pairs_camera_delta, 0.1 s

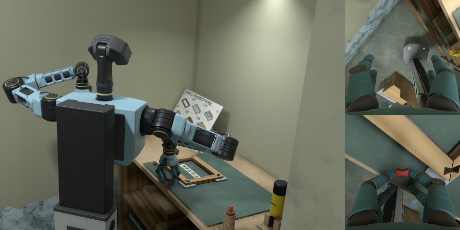R -22 303 1875, -6 95 30, 89 19 -41, 25, tips 19 -20 131, 19 21 131, -19 21 131, -19 -22 131. L -429 1 1905, -6 95 30, 96 13 -23, 112, tips 19 66 131, 19 -66 131, -19 -66 131, -19 66 131. Base. Camera 886, 6 -95 -30

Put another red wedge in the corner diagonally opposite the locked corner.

R: position x=+0 y=+1 z=+0 rotation rx=+0.1 ry=+0.0 rz=+0.0 grip=-18 thumb thumb_x=+0 thumb_y=+3 thumb_z=-1 index index_x=+0 index_y=-7 index_z=-2 middle middle_x=+0 middle_y=-7 middle_z=-2 ring ring_x=+0 ring_y=+6 ring_z=-2 | L: position x=+0 y=+0 z=+0 rotation rx=-0.1 ry=+0.0 rz=+0.0 | base forward=+0 left=+0 turn_left=+0.0
